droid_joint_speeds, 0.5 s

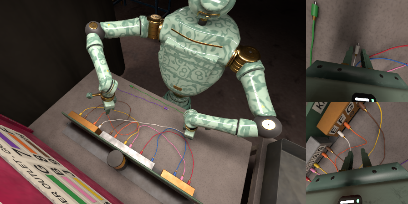R joints 103 48 -116 103 -130 81 -108, 511 -287 117, 23 -15 -96, -57 -82 -1, 24. L joints 86 38 -116 116 -142 97 -30, 353 210 20, -3 26 -97, 100 8 -1, 24. Torso joints 375. Base. Camera 716 115 842, -47 -24 -85, -50 86 4

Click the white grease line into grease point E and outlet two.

[0.00, 0.00, 0.00, 0.00, 0.00, 0.00, 0.00, 0.78, -0.03, 0.01, 0.01, -0.01, 0.00, -0.03, 0.01, 1.00, 0.000, 0.000, 0.000, 0.000]
